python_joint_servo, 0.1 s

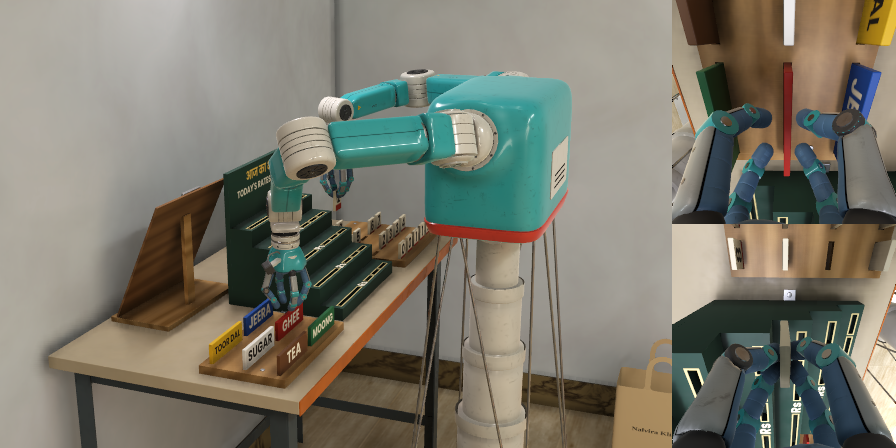R joints 78 45 -74 97 -93 85 111, 464 -158 981, -1 0 -100, -72 69 0, 8, tips 0 -10 123, 12 0 123, 0 12 123, -10 0 123. L joints 76 71 -105 115 -101 55 107, 378 331 869, 0 0 -100, 70 72 0, 33, tips 0 23 123, 23 0 123, 0 -23 123, -23 0 123. Torso joints 506. Base. Camera -454 2049 1618, 37 -88 -29, -92 -38 -1
right.servo_j([1.362, 0.793, -1.299, 1.698, -1.622, 1.484, 1.937])
right.gripper.move(0.008)
right.move_thumb(0.000, -0.010, 0.123)
right.move_index(0.012, 0.000, 0.123)
right.move_middle(0.000, 0.012, 0.123)
right.move_ring(-0.010, 0.000, 0.123)
left.servo_j([1.334, 1.244, -1.827, 2.001, -1.754, 0.962, 1.863])
left.gripper.move(0.033)
left.move_thumb(0.000, 0.023, 0.123)
left.move_index(0.023, 0.000, 0.123)
left.move_middle(0.000, -0.023, 0.123)
left.move_ring(-0.023, 0.000, 0.123)
torso.move(0.506)
base.move(0.000, 0.000, 0.000)

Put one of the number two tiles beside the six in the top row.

right.servo_j([1.438, 0.674, -1.282, 1.514, -1.584, 1.530, 1.885])
right.gripper.move(0.000)
right.move_thumb(0.000, 0.008, 0.113)
right.move_index(-0.013, 0.000, 0.107)
right.move_middle(0.000, -0.010, 0.109)
right.move_ring(0.012, 0.000, 0.108)
left.move_index(0.024, 0.000, 0.123)
